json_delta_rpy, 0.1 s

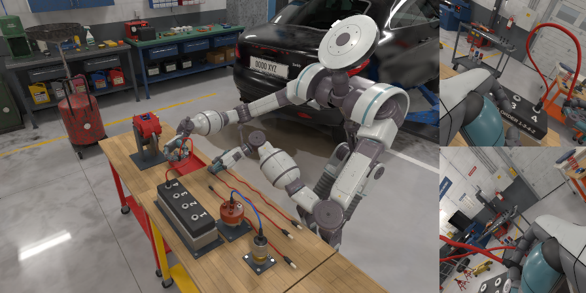R 831 -235 238, 0 96 -28, 100 0 0, 0, tips 25 43 133, 27 70 135, 9 56 79. L 708 -149 214, 58 -60 -55, -72 -69 -2, 15, tips 24 -33 133, 25 -83 136, 9 -54 93. Base. Camera 1139 884 1009, -36 -77 -52, -90 44 -4

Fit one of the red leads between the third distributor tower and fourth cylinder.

{"right": {"position": {"x": -8.0, "y": 15.5, "z": -0.6}, "rotation": {"roll": 1.1, "pitch": 0.0, "yaw": 1.0}}, "left": {"position": {"x": -10.9, "y": 21.0, "z": -1.9}, "rotation": {"roll": 1.9, "pitch": 2.1, "yaw": -2.6}}}
